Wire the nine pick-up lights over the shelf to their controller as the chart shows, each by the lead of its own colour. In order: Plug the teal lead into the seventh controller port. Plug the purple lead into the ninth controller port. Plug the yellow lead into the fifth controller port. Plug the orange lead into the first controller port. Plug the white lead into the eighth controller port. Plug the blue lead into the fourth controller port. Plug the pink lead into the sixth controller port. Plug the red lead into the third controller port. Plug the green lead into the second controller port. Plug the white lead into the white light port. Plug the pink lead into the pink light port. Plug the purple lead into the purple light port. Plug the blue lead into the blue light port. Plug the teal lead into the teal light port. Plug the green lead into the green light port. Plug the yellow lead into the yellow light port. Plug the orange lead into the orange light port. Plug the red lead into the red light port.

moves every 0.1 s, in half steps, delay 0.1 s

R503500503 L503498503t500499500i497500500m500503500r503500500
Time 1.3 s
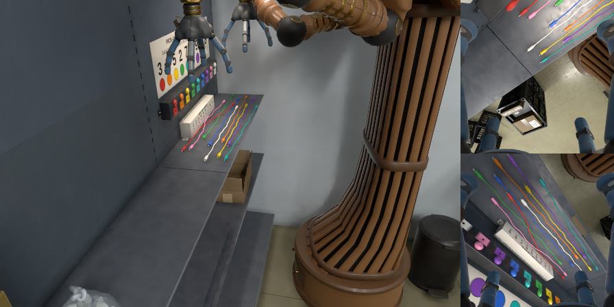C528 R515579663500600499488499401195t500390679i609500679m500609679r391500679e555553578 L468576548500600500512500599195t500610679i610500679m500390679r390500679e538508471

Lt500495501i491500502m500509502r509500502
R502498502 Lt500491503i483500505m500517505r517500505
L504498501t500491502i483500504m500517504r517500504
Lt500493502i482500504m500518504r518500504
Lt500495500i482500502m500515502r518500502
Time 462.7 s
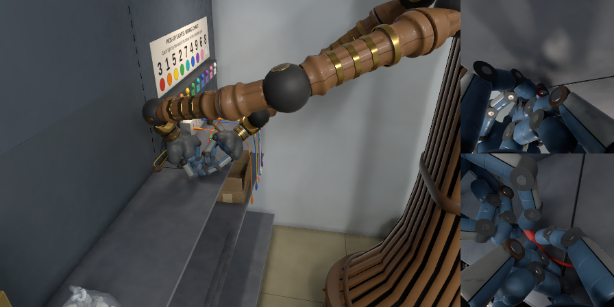C528 R465654509424550458544587524000t500528637i509500678m500476592r488500679e587599615 L461653505529591530406533491000t500471637i513500657m500523588r486500658e530559435

hold
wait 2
Lt500497495i502500500r498500500
hold
Lt500496494i504500503r496500502
Li504500503r496500503
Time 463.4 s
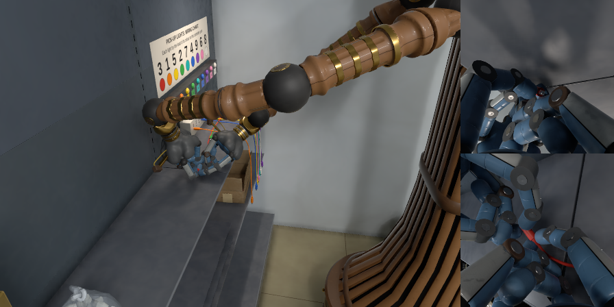C528 R465654509424550458544587524000t500528637i509499678m500476592r488500679e587599615 L461653505529591530406533491000t500471638i514500657m500523588r485500658e530559435

Lt500497495i504500503r496500503
Lt500497496i504500503r496500503
Li504500503r496500503
Lt500497495i504500503r496500503
Lt500496495i504500503r496500503
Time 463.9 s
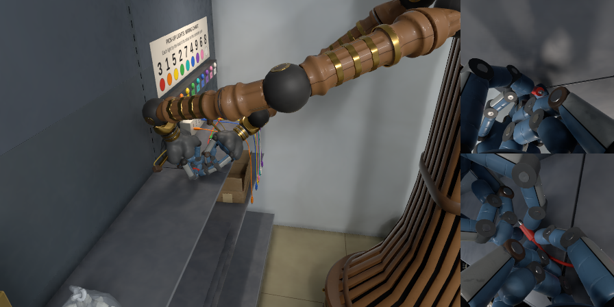C528 R465654509424550458544587524000t500528637i509499677m500476592r488500679e587599615 L461653505529591530406533491000t500471638i520500662m500523589r479500662e530559435

Lt500496494i504500503r496500503
Lt500496492i504500503m500500505r495500503
Lt500496491i505500502m500500504r495500502
R505494502 L503494501t500496491i505500503r495500503
R518478508 L498478494t500496491i505500503r495500503
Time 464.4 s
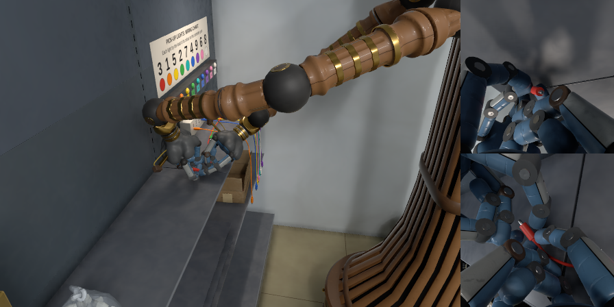C528 R465654509424550458544587524000t500527637i509499677m500476593r488500679e587599615 L461653505529591530406533491000t500470637i526500666m500523587r473500667e530559435

R530456512 L492460484500496500500t500496492i505500502r495500502e494478500
R536432510499502503500 L488446468500490500500i505500502r495500502e496472484
R536414504497504503500 L487444454500482500500t500496491i505500502r495500502e500476470
R533404497495504504500 L491456446497474499500i505500502m500500505r495500502e507480461
R529398492495506504500e500492511 L494470443497470499500i505500502r495500502e512488457
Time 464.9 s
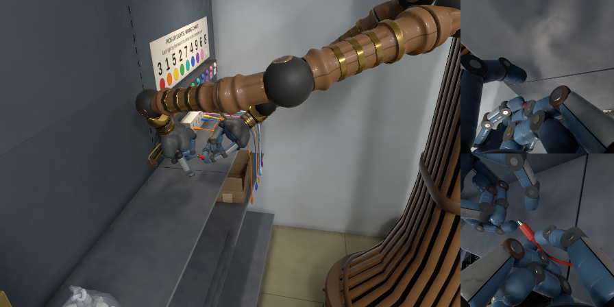C528 R472640511423548459543587523000t500528637i509499677m500476592r488500679e590597622 L457643499526591532407533483000t500470636i533500670m500523586r465500670e530553428

R526396490495506504500e496492506 L495478444499468498500t500496492i505500502r495500502e516492456
R526396490493506505500 L495480444499468498500i505500502r495500502
R527396492493506505500 L496478444497468499500t500496491i505500502r495500502
R530394493495506504500 L497478446497468499500i505500502r495500502
R531394491495506504500 L497480452497472499500i505500502m500500505r495500502
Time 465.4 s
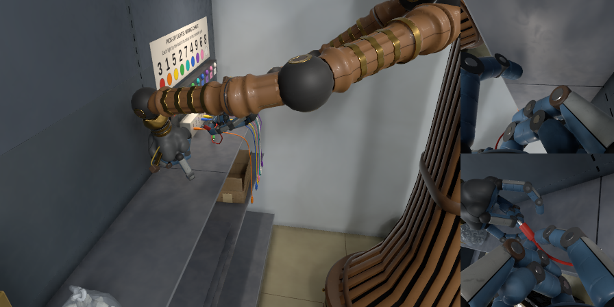C528 R479612508419543460540590516000t500528637i509499677m500476592r488500679e590595625 L454637483517591537417533455000t500470636i541500673m500523586r458500673e536550411

R529394492493506505500 L498482460497476499500t500496492i505500502r495500502e511490477
R527396492494506507500 L499486468499480498500i505500501r495500501e505490485
R529396492496506506500 L501490478499486498500t500496490i505500501r496500501
R529396492495506504500e470472481 L500494489t500496490i504500501r497500501
R529396492493508505500 Lt500496491m500500504r498500501
